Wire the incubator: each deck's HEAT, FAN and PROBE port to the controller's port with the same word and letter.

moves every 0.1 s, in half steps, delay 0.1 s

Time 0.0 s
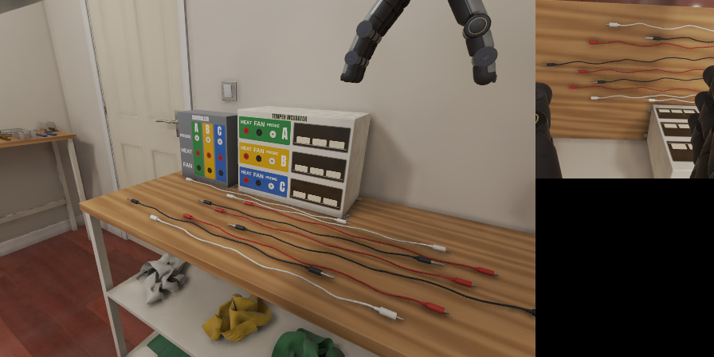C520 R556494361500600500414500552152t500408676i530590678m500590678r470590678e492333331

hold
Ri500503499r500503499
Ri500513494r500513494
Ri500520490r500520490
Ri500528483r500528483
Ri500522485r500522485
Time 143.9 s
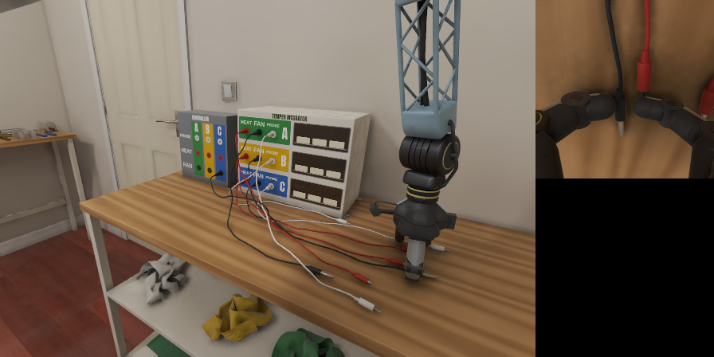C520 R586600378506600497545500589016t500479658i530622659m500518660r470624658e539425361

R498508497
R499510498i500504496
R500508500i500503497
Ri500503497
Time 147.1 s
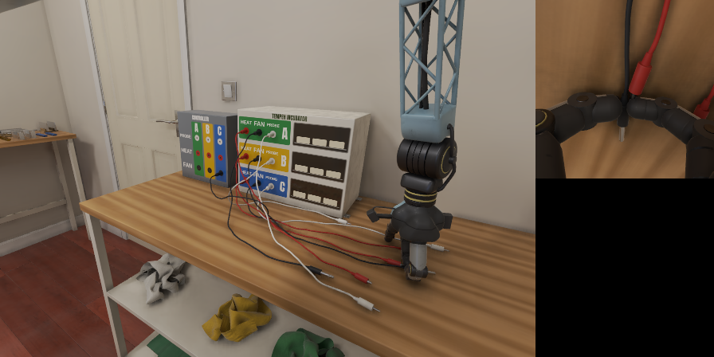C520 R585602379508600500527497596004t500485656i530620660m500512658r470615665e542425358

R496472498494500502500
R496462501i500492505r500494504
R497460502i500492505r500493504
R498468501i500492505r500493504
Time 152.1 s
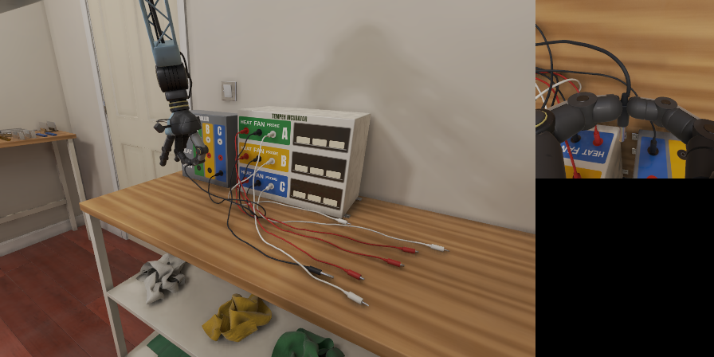C520 R436568463517598495419517556004t500485656i530626656m500512658r470626656e423396413

R457562602
R471558594
R492550583
R509542568
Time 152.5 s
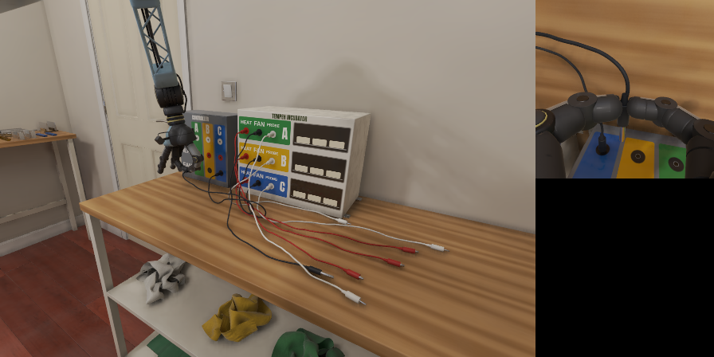C520 R427580484519598495416518551004t500485656i530626656m500512658r470626656e420419419

R517530552
R519520536
R514510519
hold
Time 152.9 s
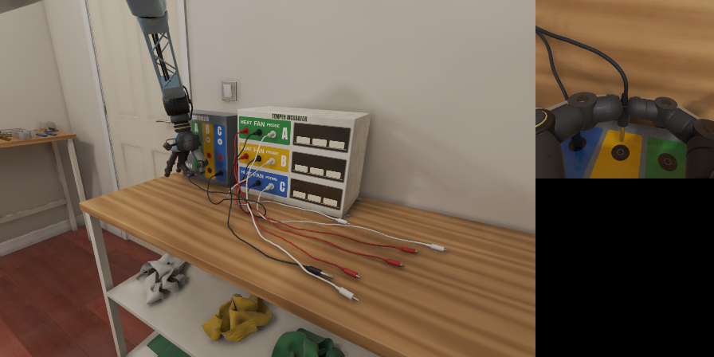C520 R429588495518598496416518551004t500485656i530626656m500512658r470626656e423434420

hold
hold
R506498508502498499500
R510498517
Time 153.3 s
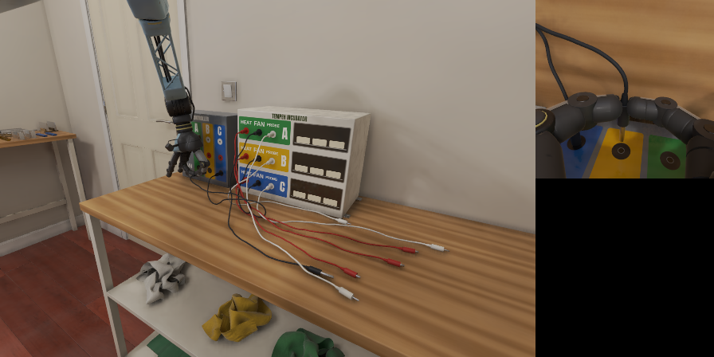C520 R429588496518598497416517551004t500485656i530626656m500512658r470626656e424435421

R510498517502498499500
R509500516
R507500512
R508498511
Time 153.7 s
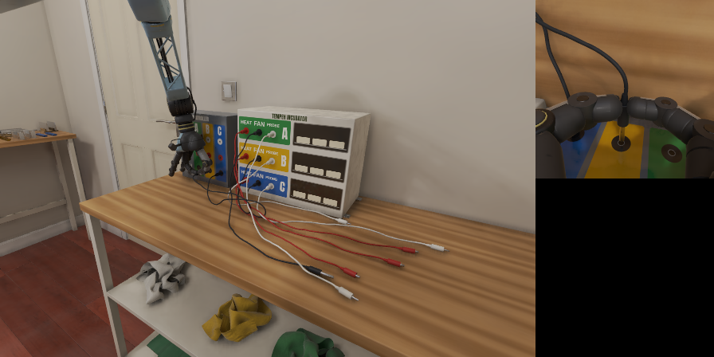C520 R431588500519598498415518550004t500485656i530626656m500512658r470626656e425437421

R507498510
R506500508
R504500509
R504498509503500500500
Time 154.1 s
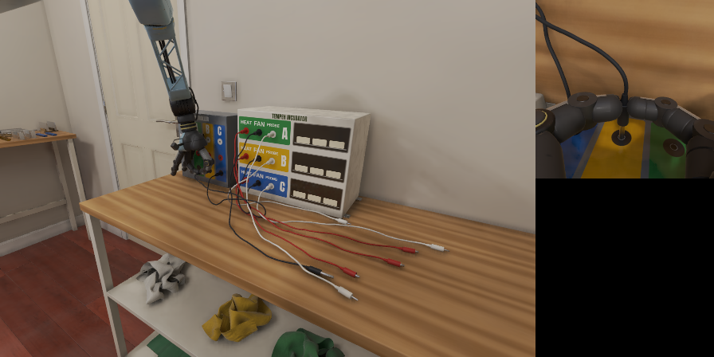C520 R433588502519598498415518550004t500485656i530626656m500512659r470626656e426439421

R507496512508500497500
R509494516512498493500
R510492517516492491500
R511490522517488490500
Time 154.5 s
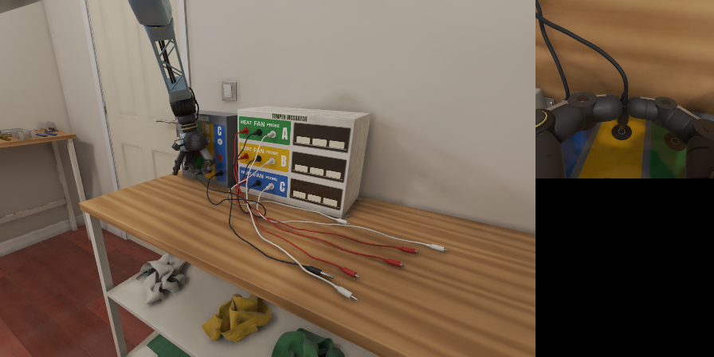C520 R434588504521598502415517550004t500485656i530626656m500512659r470626656e424438421

R511490522516486491500
R511490522514488492500
R513488528509492496500
R514488529
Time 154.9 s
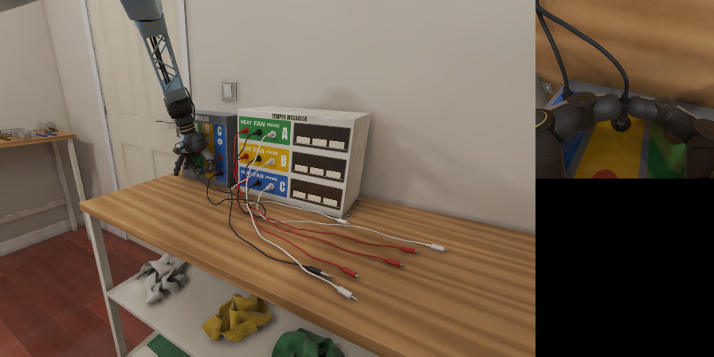C520 R435588505526596513412518545004t500484657i530626656m500512659r470626656e419435420

hold
hold
R505492514r500503497
R503496508r500503496
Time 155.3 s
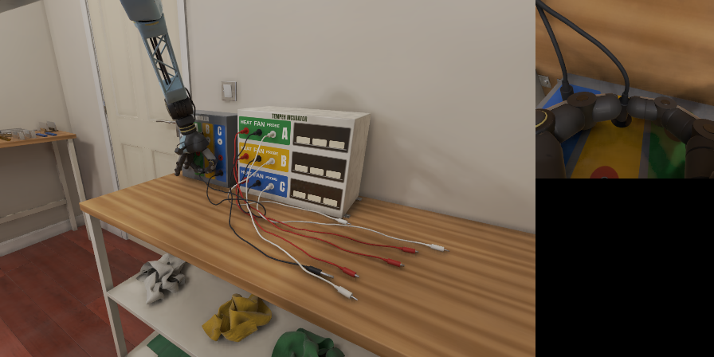C520 R436588507526596514412518543004t500484658i530626656m500512659r470627655e419435420

hold
Rr500503496
Rr500505494
hold
